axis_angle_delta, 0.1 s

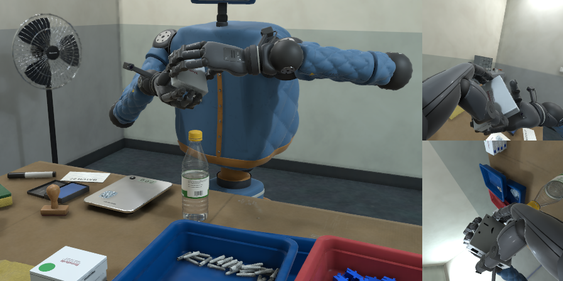R 491 239 354, 5 78 62, 46 54 -70, 96, tips 17 -9 123, 29 104 124, 6 103 125, -18 102 121. L 482 250 363, 7 -87 -49, -88 18 -44, 81, tips 17 2 124, 28 -96 125, 6 -96 125, -17 -96 121. Camera 1238 995 500, -71 -64 -28, -67 74 1

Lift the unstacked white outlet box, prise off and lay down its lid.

right position: 0.0 0.0 0.0; gripper: 8.7; thumb: 0.0 0.9 0.1; index: 0.0 0.1 0.0; middle: 0.0 -0.4 0.0; ring: 0.0 -0.3 -0.1
left position: 0.0 0.0 0.0; gripper: 6.6; thumb: 0.3 -4.3 -0.4; index: -0.2 2.6 0.0; middle: 0.0 1.3 0.0; ring: 0.0 0.7 0.1
